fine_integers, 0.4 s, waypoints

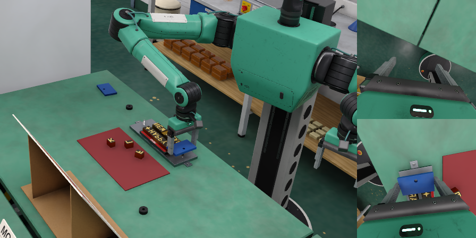R 466 -110 53, 0 1 -100, 97 -25 -1, 92. L 467 424 233, 0 0 -100, 0 -100 0, 110. Base. Camera 1671 721 1055, -70 -50 -52, -62 78 9
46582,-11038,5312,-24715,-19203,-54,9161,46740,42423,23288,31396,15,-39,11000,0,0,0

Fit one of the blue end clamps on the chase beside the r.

46624,-11127,4936,-24708,-19210,-54,8155,46750,42439,23281,31405,15,-43,11000,10,11,4
